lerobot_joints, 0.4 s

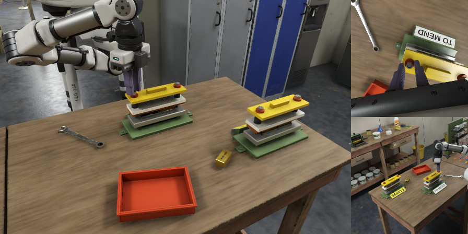R joints 67 110 -60 110 -60 109 -156, 619 -41 1002, 1 -1 -100, -50 86 -1, 22. Torso joints 470. Base. Camera 1266 -254 1343, -74 40 -55, 47 88 1
{"j1.pos": 66.8, "j2.pos": 109.9, "j3.pos": -59.5, "j4.pos": 110.5, "j5.pos": -59.7, "j6.pos": 109.2, "j7.pos": -156.0, "grip.pos": 20, "t1.pos": 470.4, "forward.pos": 0.0, "left.pos": 0.0, "turn_left.pos": 0.0}

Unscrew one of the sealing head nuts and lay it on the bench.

{"j1.pos": 71.2, "j2.pos": 117.1, "j3.pos": -63.7, "j4.pos": 110.6, "j5.pos": -55.2, "j6.pos": 102.1, "j7.pos": -118.4, "grip.pos": 20, "t1.pos": 470.3, "forward.pos": 0.0, "left.pos": 0.0, "turn_left.pos": 0.0}
